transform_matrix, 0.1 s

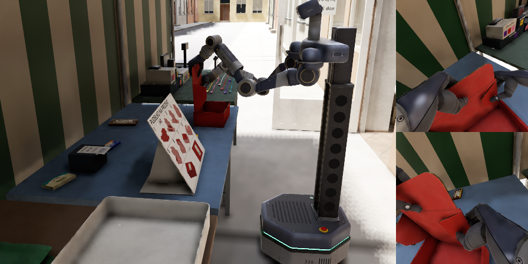R 630 -126 964, 3 85 -52, 99 -8 -8, 2, tips 15 36 122, 19 53 125, 3 54 124, -12 55 120, -27 57 109. L 643 -51 1059, -3 -26 -97, -97 26 -4, 0, tips 16 -41 123, 21 -53 126, 4 -51 124, -13 -49 122, -27 -48 109. Base. Camera 412 1985 1398, 11 -94 -31, -99 -11 -1
right matrix: 0.111 0.993 0.026 0.630 0.516 -0.080 0.853 -0.126 0.849 -0.082 -0.521 0.964; gripper: 0.002; thumb: 0.015 0.036 0.122; index: 0.019 0.053 0.125; middle: 0.003 0.054 0.124; ring: -0.012 0.055 0.120; little: -0.027 0.057 0.109
left matrix: -0.257 -0.966 -0.028 0.643 -0.931 0.255 -0.259 -0.051 0.258 -0.041 -0.965 1.059; gripper: 0.000; thumb: 0.016 -0.041 0.123; index: 0.021 -0.053 0.126; middle: 0.004 -0.051 0.124; ring: -0.013 -0.049 0.122; little: -0.027 -0.048 0.109
base: 0.000 0.000 0.000

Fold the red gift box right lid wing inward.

right matrix: 0.114 0.993 0.021 0.630 0.520 -0.077 0.851 -0.125 0.847 -0.086 -0.525 0.960; gripper: 0.000; thumb: 0.017 0.056 0.114; index: 0.020 0.032 0.115; middle: 0.005 0.044 0.119
left matrix: -0.293 -0.950 0.111 0.642 -0.929 0.254 -0.270 -0.050 0.228 -0.182 -0.957 1.056; thumb: 0.010 -0.068 0.110; index: 0.019 -0.033 0.116; middle: 0.004 -0.044 0.120; ring: -0.013 -0.048 0.122
